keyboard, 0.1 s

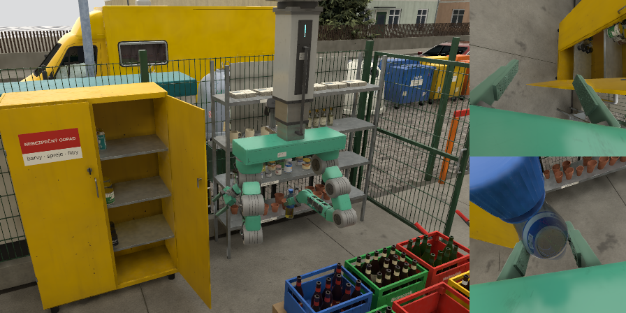R 373 1233 2259, -30 62 73, 92 0 39, 58. L -117 1114 1999, -70 71 9, -24 -36 90, 104. Base. Camera 2238, 0 36 93, 100 0 0

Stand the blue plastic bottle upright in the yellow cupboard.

R> x4 B -5 10 0.0
